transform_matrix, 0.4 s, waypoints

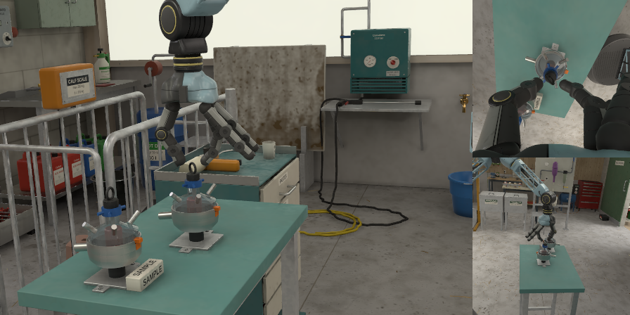R 696 -263 1031, 1 0 -100, -98 17 -1, 31, tips 0 -28 176, 30 125 157, 0 26 178, -30 122 159. Camera 648 967 1302, -3 -97 -22, -100 4 -4
matrix: -0.173 -0.985 0.007 0.696 -0.985 0.173 -0.005 -0.263 0.004 -0.007 -1.000 1.031; gripper: 0.031; thumb: 0.000 -0.028 0.176; index: 0.030 0.125 0.157; middle: 0.000 0.026 0.178; ring: -0.030 0.122 0.159

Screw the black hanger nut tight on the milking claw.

matrix: -0.173 -0.985 0.006 0.695 -0.985 0.173 -0.005 -0.263 0.004 -0.007 -1.000 1.103; gripper: 0.034; thumb: 0.000 -0.030 0.176; middle: 0.000 0.028 0.178; ring: -0.030 0.125 0.157
